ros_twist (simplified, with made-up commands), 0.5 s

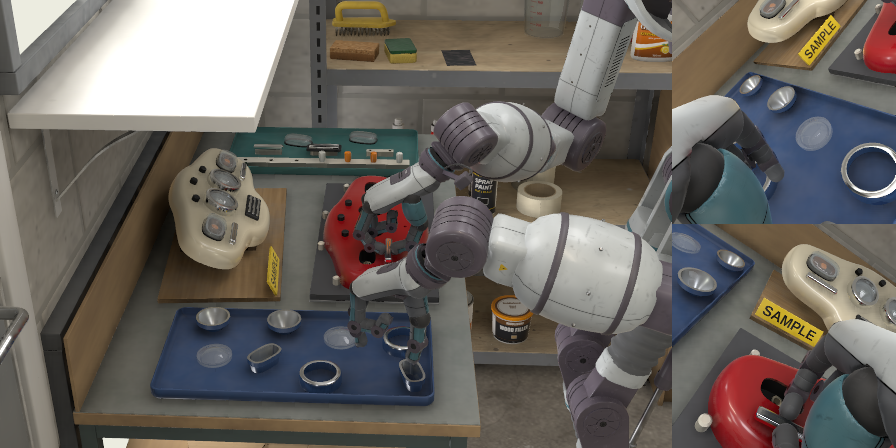R 459 88 52, 4 1 -100, 100 -4 4, 0, tips 26 44 133, 28 71 135, 9 56 79. L 457 386 68, -1 0 -100, -90 43 1, 41, tips 22 -16 153, 21 -100 155, 8 -54 93. Base. Camera 451 1592 925, 6 -88 -48, -100 -6 -1

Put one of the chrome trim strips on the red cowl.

right_twist: {linear: {x: -0.004, y: -0.001, z: -0.002}, angular: {x: 0.00, y: 0.00, z: 0.00}}
right_gripper: {position: 0.000}
right_thumb: {thumb_x: 0.000, thumb_y: 0.000, thumb_z: 0.000}
right_index: {index_x: 0.000, index_y: 0.000, index_z: 0.000}
right_middle: {middle_x: 0.000, middle_y: 0.000, middle_z: 0.000}
left_twist: {linear: {x: 0.000, y: 0.000, z: 0.000}, angular: {x: 0.00, y: 0.00, z: 0.00}}
left_gripper: {position: 0.042}
left_thumb: {thumb_x: 0.000, thumb_y: 0.000, thumb_z: 0.000}
left_index: {index_x: 0.000, index_y: 0.000, index_z: 0.000}
left_middle: {middle_x: 0.000, middle_y: 0.000, middle_z: 0.000}
cmd_vel: {linear: {x: 0.000, y: 0.000}, angular: {z: 0.000}}
